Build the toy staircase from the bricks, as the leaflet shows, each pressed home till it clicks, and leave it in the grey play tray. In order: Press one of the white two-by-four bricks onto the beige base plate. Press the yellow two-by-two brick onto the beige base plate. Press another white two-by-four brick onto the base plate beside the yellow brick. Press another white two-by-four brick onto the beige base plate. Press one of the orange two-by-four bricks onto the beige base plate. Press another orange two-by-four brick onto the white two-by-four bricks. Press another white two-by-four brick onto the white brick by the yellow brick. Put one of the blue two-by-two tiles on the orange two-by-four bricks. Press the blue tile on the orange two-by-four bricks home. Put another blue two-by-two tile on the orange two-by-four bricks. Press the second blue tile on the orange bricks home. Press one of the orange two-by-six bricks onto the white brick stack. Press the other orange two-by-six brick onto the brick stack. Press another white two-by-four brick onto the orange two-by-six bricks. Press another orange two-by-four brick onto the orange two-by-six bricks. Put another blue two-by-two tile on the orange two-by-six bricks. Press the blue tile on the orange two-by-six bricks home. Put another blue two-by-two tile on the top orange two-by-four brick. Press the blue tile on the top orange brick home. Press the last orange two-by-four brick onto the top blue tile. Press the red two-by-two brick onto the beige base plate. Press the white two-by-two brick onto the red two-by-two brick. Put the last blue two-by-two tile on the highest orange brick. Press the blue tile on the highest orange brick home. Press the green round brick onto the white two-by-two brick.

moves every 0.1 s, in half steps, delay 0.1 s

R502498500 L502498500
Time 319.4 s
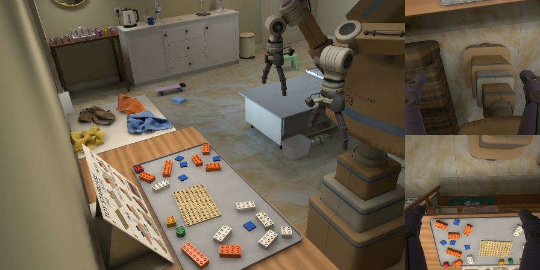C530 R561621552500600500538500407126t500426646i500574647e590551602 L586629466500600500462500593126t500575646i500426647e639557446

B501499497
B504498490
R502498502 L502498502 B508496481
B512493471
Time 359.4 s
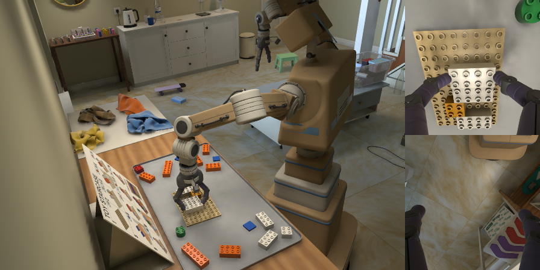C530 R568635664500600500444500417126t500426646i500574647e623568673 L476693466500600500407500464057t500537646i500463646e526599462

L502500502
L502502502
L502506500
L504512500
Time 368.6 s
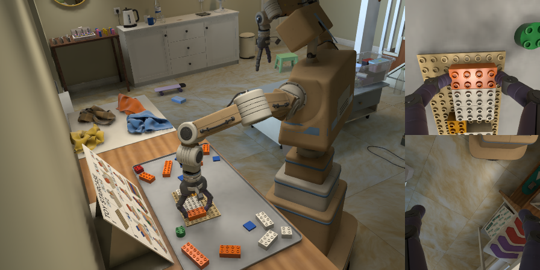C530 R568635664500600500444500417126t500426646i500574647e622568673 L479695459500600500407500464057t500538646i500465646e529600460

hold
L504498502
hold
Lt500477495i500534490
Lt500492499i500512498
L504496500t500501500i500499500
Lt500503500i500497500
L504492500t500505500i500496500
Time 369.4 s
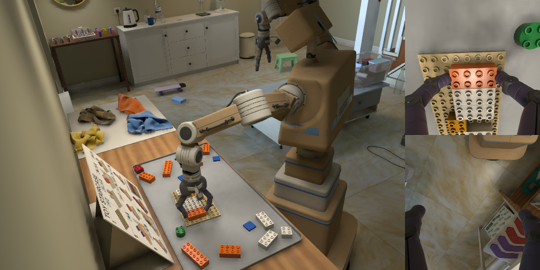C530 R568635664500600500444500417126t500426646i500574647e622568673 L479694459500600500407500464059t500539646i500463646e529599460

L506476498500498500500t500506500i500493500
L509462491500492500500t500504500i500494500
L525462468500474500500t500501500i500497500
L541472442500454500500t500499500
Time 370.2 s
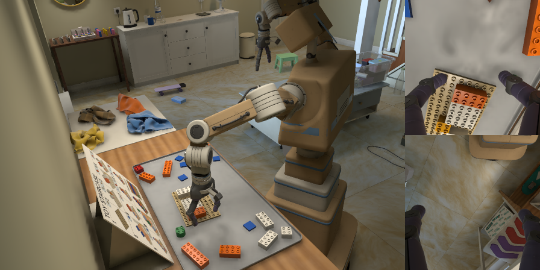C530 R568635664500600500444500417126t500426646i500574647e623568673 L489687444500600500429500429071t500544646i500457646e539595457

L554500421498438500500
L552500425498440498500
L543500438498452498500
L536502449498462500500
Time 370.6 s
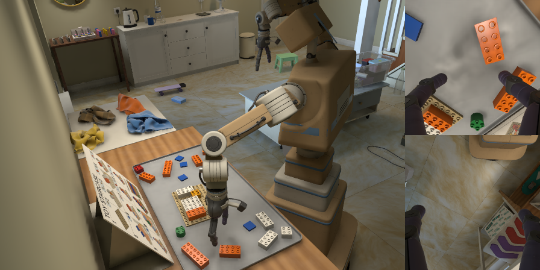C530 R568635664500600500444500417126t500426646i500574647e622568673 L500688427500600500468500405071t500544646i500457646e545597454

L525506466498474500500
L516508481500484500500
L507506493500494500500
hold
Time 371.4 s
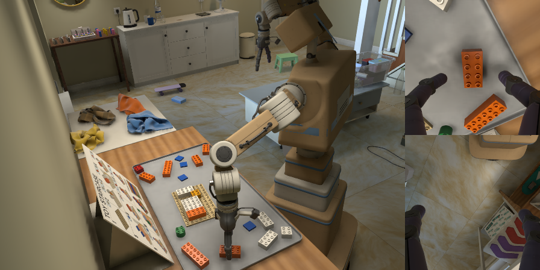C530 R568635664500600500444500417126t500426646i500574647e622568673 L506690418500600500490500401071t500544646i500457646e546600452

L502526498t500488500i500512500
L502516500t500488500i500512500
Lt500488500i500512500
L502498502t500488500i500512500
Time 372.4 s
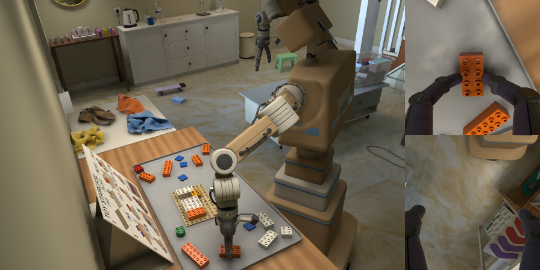C530 R568635664500600500444500417126t500426646i500574647e622568673 L506696418500600500490500401025t500521645i500479646e545603451

L502482502
L499466506500504500500
L486454527500516500500
L468450551500530500500
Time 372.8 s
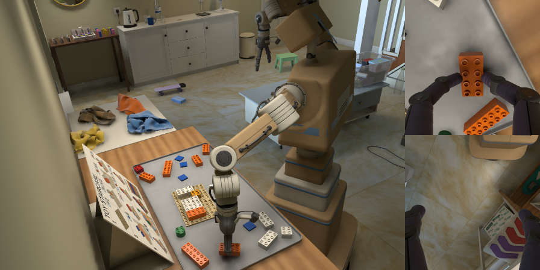C530 R568635664500600500444500417126t500426646i500574647e622568673 L505692418500600500489500401025t500520645i500479646e546601452

L452462572500544500500
L445484583500552500500
L439492589502556500500
L439492589502556500500
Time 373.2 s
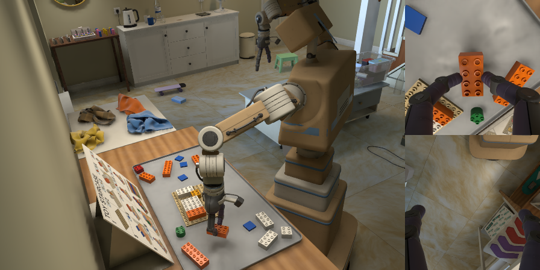C530 R568635664500600500444500417126t500426646i500574647e622568673 L494685435500600499455499411025t500520645i500479646e540595457

L441494591502556500500e457504516
L441496591502556502500
L443496587500554502500
L446498581500550500500
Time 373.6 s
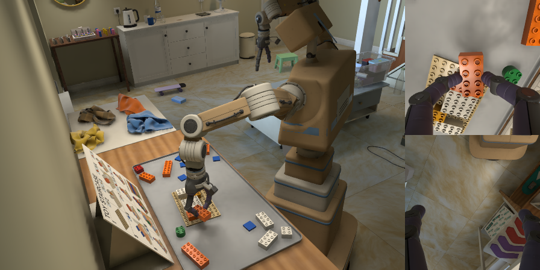C530 R568635664500600500444500417126t500426646i500574647e622568673 L482685452500600500426500433025t500520645i500479646e533595460

L455502568502542500500
L466506553502532502500
L481510532502520502500
L491512517502510502500
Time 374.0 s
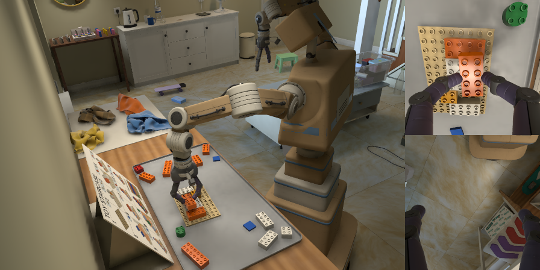C530 R568635664500600500444500417126t500426646i500574647e622568673 L472686467501600499409500460025t500520645i500479646e524596465

L499506506
hold
hold
hold
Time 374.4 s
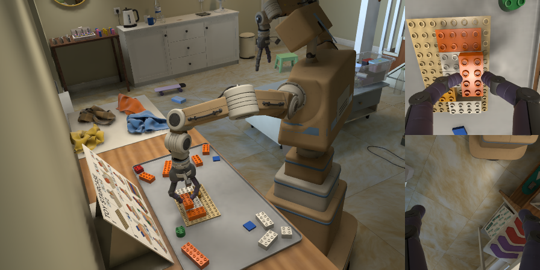C530 R568635664500600500444500417126t500426646i500574647e623568673 L470688469500600500407500464025t500520645i500479646e522597466

L504498502
L504500502
L502502502
L502508500
L504514500
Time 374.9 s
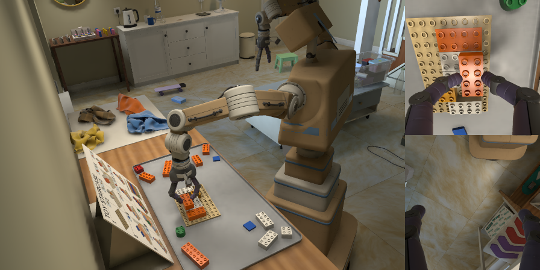C530 R568635664500600500444500417126t500426646i500574647e623568673 L471688469500600500407500464025t500520645i500479646e522598466

L504520500
L504524500
L504522500
L504516500
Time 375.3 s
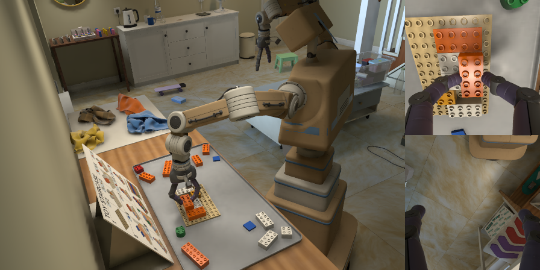C530 R568635664500600500444500417126t500426646i500574647e622568673 L470690469499600500407499464024t500520644i500479645e521599465

L504506500
L504498500
L504496500
hold
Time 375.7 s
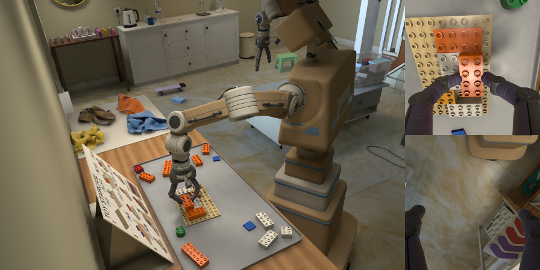C530 R568635664500600500444500417126t500426646i500574647e622568673 L470690469500600501407500464025t500520645i500479645e521598465

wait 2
Lt500480492i500530487
L504496500t500493498i500511497
L504494500t500501500i500499500
L504492500t500503500i500497500
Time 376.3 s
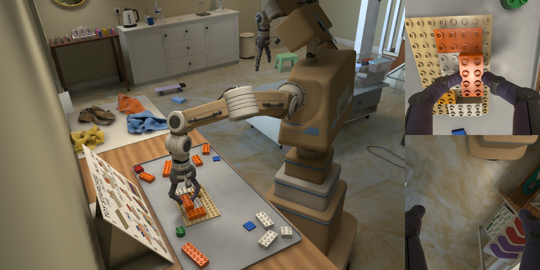C530 R568635664500600500444500417126t500426646i500574647e623568673 L470689469500600501407500464026t500521645i500478646e522598465

L504478504t500504500i500495500
L505464514498496500500t500518500i500483500
L510462545500484500500t500526500i500475500
L517470579500472500500t500521500i500480500
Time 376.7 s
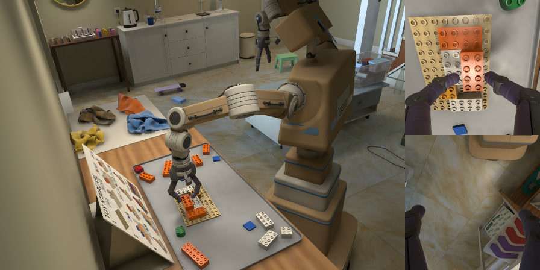C530 R568635664500600500444500417126t500426646i500574647e623568673 L471686470500600500407500463039t500528645i500472646e523596466

L521484603500464500500t500511500
L521496613500460500500i500496500e478488526
L522504619502458500500e469484539
L524506622502456498500
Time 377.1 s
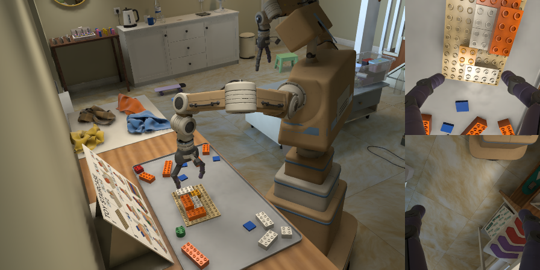C530 R568635664500600500444500417126t500426646i500574647e622568673 L474682490499600499419499441079t500548646i500452646e521594469

L524508620502456500500
L522508619504458500500
L522506619504458500500
L522506621504458500500
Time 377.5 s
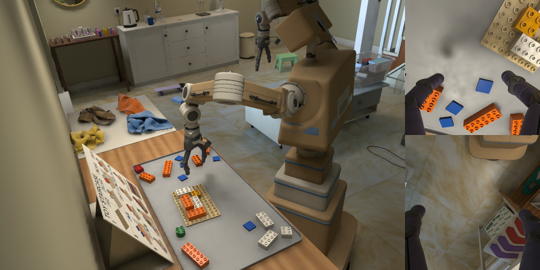C530 R568635664500600500444500417126t500426646i500574647e623568673 L478684516500600499442499419080t500549646i500452646e513591480

L524506618504458500500
L524506620504456500500
L522506619502458500500e463510591
L519508609502462500500e464528579
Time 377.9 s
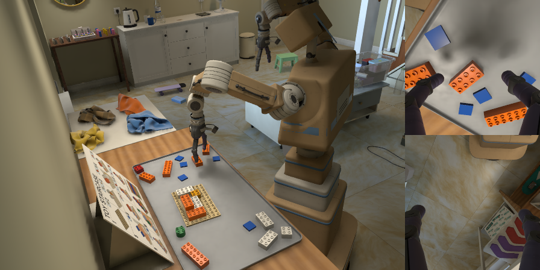C530 R568635664500600500444500417126t500426646i500574647e623567673 L483686541499600499471499404080t500549646i500452646e505587499

L518508595504468500500e474526570
L516508573504474500500
L510510547502482500500
L506512528502490500500
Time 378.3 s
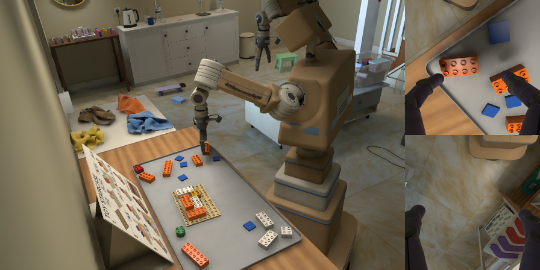C530 R568635664500600500444500417126t500426646i500574647e623567673 L486688561500600499495499400080t500549646i500452646e500591515

L503506514
hold
hold
hold
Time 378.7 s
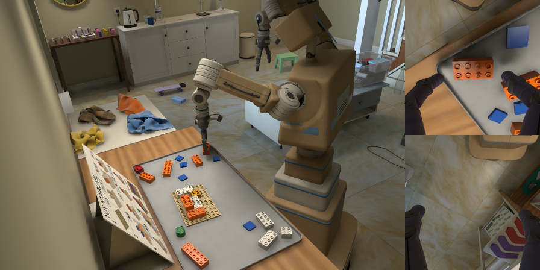C530 R568635664500600500444500417126t500426646i500574647e623567673 L487690565500600500499500400080t500549646i500452646e499592518

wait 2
L502496498
hold
L502498498
hold
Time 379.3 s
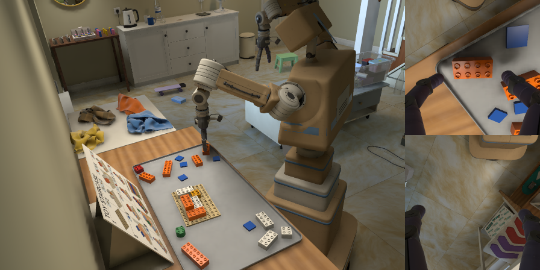C530 R568635664500600500444500417126t500426646i500574647e623567673 L487690565500600500499500400080t500549646i500452646e499592518

hold
L504512498
L506526498
L506526498
L504516500
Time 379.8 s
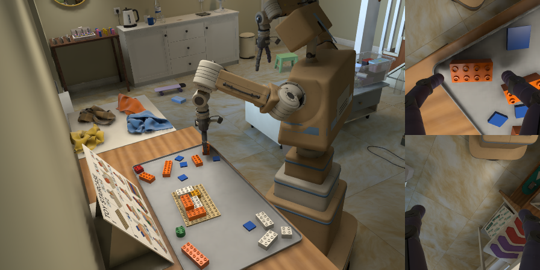C530 R568635664500600500444500417126t500426646i500574647e623568673 L487693564500600500499500400080t500549646i500452646e498594518

L502506500500498500500
hold
hold
hold
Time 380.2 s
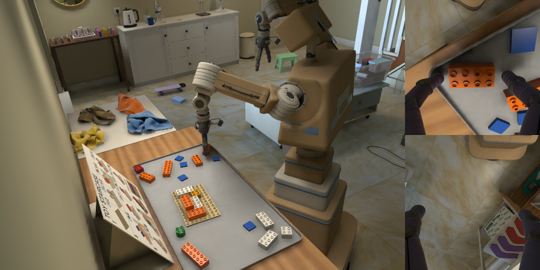C530 R568635664500600500444500417126t500426646i500574647e623567673 L487696564500600500500500400080t500549646i500452646e498595519

Lt500487500i500512500
hold
Lt500489500i500512500
Lt500499500i500502500
Lt500490498i500516497
Lt500479495i500532492
Lt500471492i500542486
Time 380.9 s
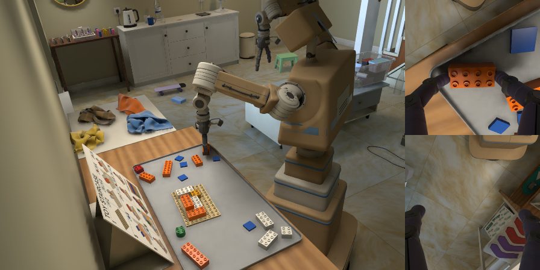C530 R568635664500600500444500417126t500426646i500574647e623567673 L487696564500600500500500400059t500538646i500462646e498595519

hold
L502486498t500469491i500542485
L502468496
L500454472500498500500
L497448434500492500500
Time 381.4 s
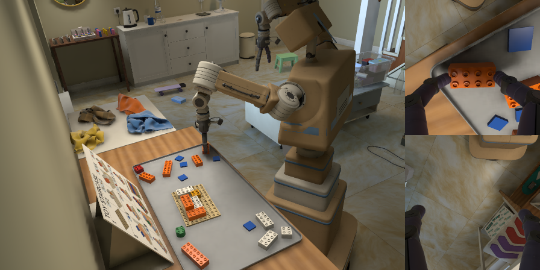C530 R568635664500600500444500417126t500426646i500574647e623567673 L487692563500600500500500400057t500536646i500463646e499592515

L494458398500488500500
L490472378500486500500
L489484372498486500500e527524387
L489488368498484500500e535528393
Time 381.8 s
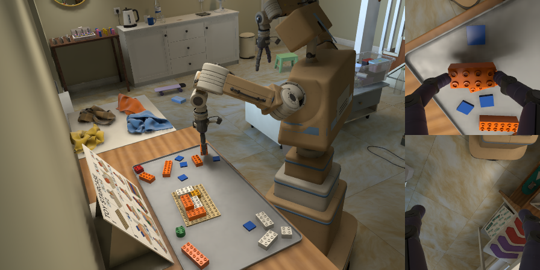C530 R568635664500600500444500417126t500426646i500574647e623568673 L485685545500600501508501400057t500536646i500463646e503591498

L491490366498484500500e548514406
L491488366496486500500e556498423
L491488368496486500500e559486441
L491488368496484500500e560480455
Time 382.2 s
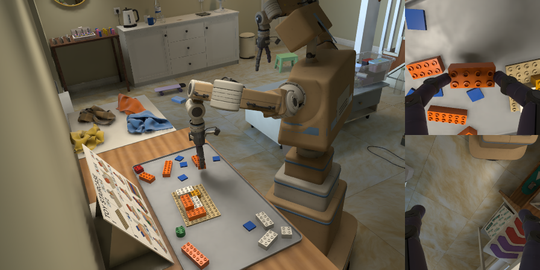C530 R568635664500600500444500417126t500426646i500574647e623567673 L483683517500600501518501402057t500536646i500463646e514595475

L489488368496484500500e556474469
L489486366496484500500e548476478
L492488378496486500500e535484485
L493492396496488500500e521494490
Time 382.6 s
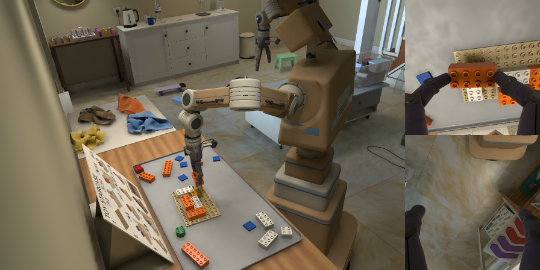C530 R568635664500600500444500417126t500426646i500574647e623568673 L480681489500600501529501404057t500536646i500463646e526592466

L496498424496490502500e509500493
L498504450
L500506474498496500500
L501502490498498500500
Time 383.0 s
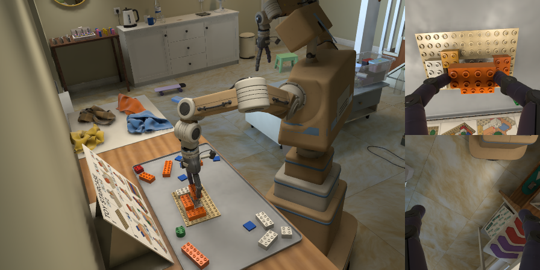C530 R568635664500600500444500417126t500426646i500574647e623568673 L479682473500600501535501406057t500536646i500463646e530591464

hold
hold
hold
hold
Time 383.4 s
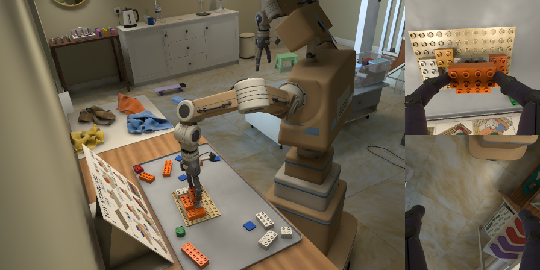C530 R568635664500600500444500417126t500426646i500574647e622568673 L478682471500600500536500407057t500536646i500463646e529592464

L502496502
hold
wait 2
L504502502
L504510502
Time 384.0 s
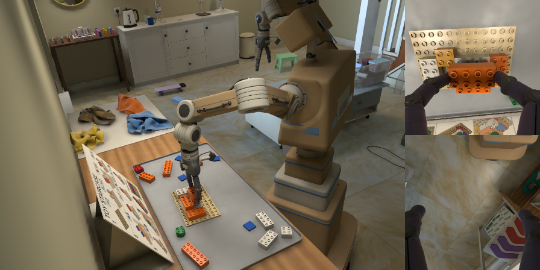C530 R568635664500600500444500417126t500426646i500574647e623568673 L478682472500600500536500407057t500536646i500463646e529592464

L504518500
L502520500
L502516500
L502510500500498500500
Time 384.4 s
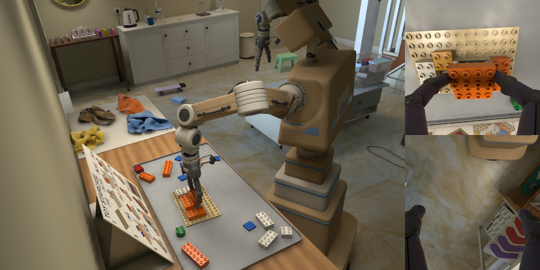C530 R568635664500600500444500417126t500426646i500574647e622568673 L478686472500600500536500407057t500536646i500463646e528594463

hold
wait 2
L502496500
L502498500
L502500500
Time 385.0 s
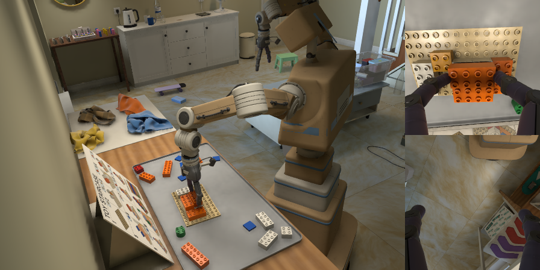C530 R568635664500600500444500417126t500426646i500574647e623568673 L478688472500600500537500407057t500536646i500463646e528595463

L502502500
L502508500
L504514500
L504520500
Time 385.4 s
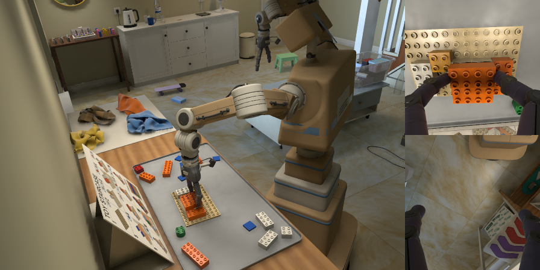C530 R568635664500600500444500417126t500426646i500574647e623568673 L478689472500600500537500407057t500536645i500463646e527596463

L502524500
L502522500
hold
L502508502
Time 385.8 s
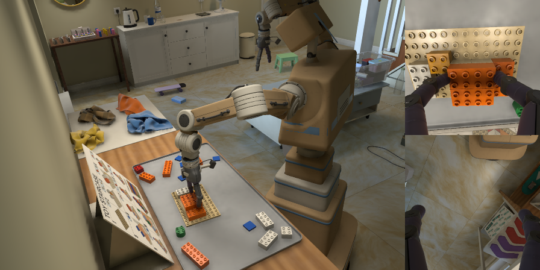C530 R568635664500600500444500417126t500426646i500574647e622568673 L478690472500600500537500407057t500536645i500463646e527597462

L502498502
L502498500
hold
hold
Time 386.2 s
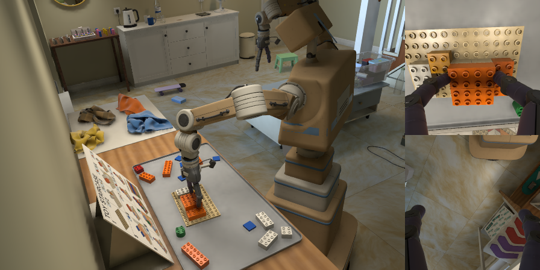C530 R568635664500600500444500417126t500426646i500574647e622568673 L478690472501600500537500407057t500536645i500463646e527596463

hold
L502498502t500477495i500534491
L502496502t500492499i500512499
Lt500501500i500499500
L504492500t500503500i500497500
L504480500t500504500i500495500
